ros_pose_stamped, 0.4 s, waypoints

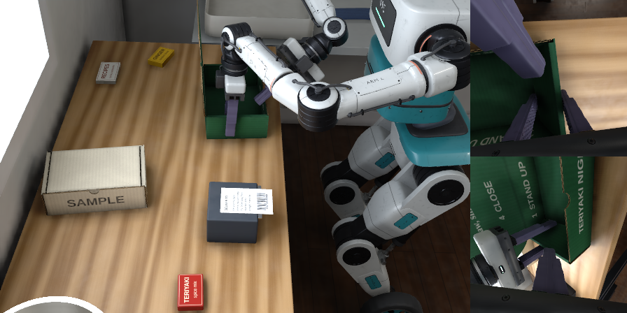R 441 72 107, 74 35 -57, -66 28 -69, 0. L 518 88 32, 5 6 -100, -4 100 6, 45. Base. Camera 577 1334 1024, -5 -75 -66, -100 3 3
right_pose: {position: {x: 0.4412, y: 0.0719, z: 0.1067}, orientation: {x: -0.586, y: 0.664, z: -0.128, w: 0.447}}
right_gripper: {position: 0.0000}
left_pose: {position: {x: 0.5181, y: 0.0884, z: 0.0324}, orientation: {x: -0.018, y: 0.999, z: 0.032, w: 0.026}}
left_gripper: {position: 0.0447}
base: {forward: 0.0000, left: 0.0000, turn_left: 0.000}

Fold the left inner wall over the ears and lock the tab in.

right_pose: {position: {x: 0.4424, y: 0.0714, z: 0.1068}, orientation: {x: -0.586, y: 0.664, z: -0.129, w: 0.446}}
right_gripper: {position: 0.0005}
left_pose: {position: {x: 0.5183, y: 0.0946, z: 0.0211}, orientation: {x: -0.017, y: 0.998, z: 0.059, w: 0.026}}
left_gripper: {position: 0.0297}
base: {forward: -0.0002, left: 0.0000, turn_left: 0.000}
